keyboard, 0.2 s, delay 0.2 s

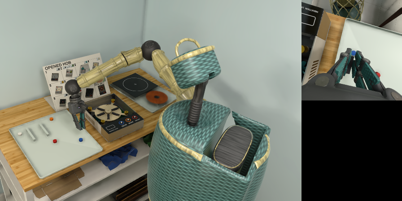R -292 1135 1332, 20 94 -28, -80 -1 -60, 13. Base. Camera 1233, 6 57 82, 100 -10 0

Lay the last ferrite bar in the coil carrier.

> d25 r8 w49 e5 x4
